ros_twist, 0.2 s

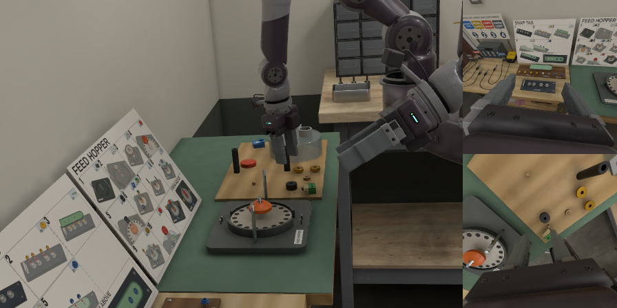R 340 -292 115, -10 -3 -99, -75 -65 9, 43. L 400 349 338, 85 -15 -50, -29 -93 -23, 94. Base. Camera 699 1215 678, -13 -93 -33, -98 18 -10

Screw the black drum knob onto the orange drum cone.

right_twist: {linear: {x: -0.049, y: -0.086, z: -0.117}, angular: {x: 0.17, y: -0.21, z: -0.05}}
right_gripper: {position: 0.043}
left_twist: {linear: {x: 0.000, y: -0.002, z: 0.001}, angular: {x: 0.00, y: 0.00, z: 0.00}}
left_gripper: {position: 0.094}
cmd_vel: {linear: {x: 0.000, y: 0.000}, angular: {z: 0.00}}
